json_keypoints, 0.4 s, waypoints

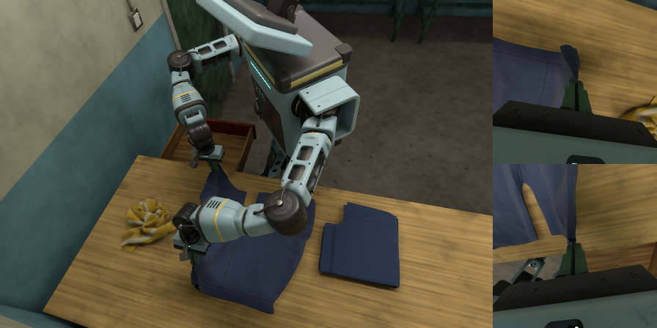R 354 83 992, -5 3 -100, 82 -57 -5, 3. L 536 389 939, 21 27 -94, 79 -61 0, 3. Base. Camera 397 770 1893, -15 -58 -80, -92 37 -10
{"right": {"points": [359.6, 79.4, 1111.4, 344.7, 89.5, 992.2, 363.6, 76.4, 990.9]}, "left": {"points": [510.5, 356.2, 1051.7, 545.1, 382.1, 939.1, 526.6, 396.3, 939.1]}, "base": [0.0, 0.0, 0.000]}

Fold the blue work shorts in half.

{"right": {"points": [331.4, 100.8, 1140.9, 311.9, 112.7, 1022.6, 329.6, 101.6, 1020.5]}, "left": {"points": [486.2, 376.3, 1071.5, 520.4, 403.0, 959.1, 503.1, 416.3, 959.1]}, "base": [0.0, 0.0, 0.001]}
